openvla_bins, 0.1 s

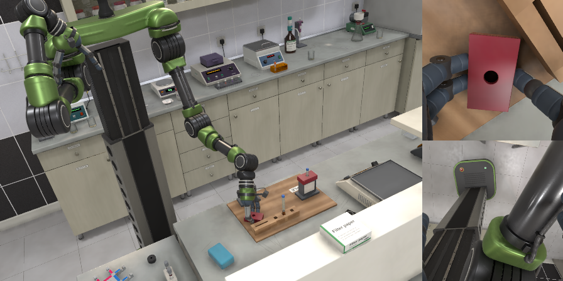R -458 -234 1218, 17 87 47, -78 41 -47, 126, tips 0 -75 146, 12 74 147, -12 74 147. L 176 315 1468, 26 85 46, -33 52 -78, 36, tips 0 26 144, 12 -28 146, -12 -28 146. Base. Camera 1995, -13 -85 -51

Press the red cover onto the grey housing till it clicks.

128 128 128 128 128 128 255 128 128 128 128 128 128 128 128 128 127 123 125 128 125 126 44 128 128 128 128 128 128 128 128 128 128 128 128
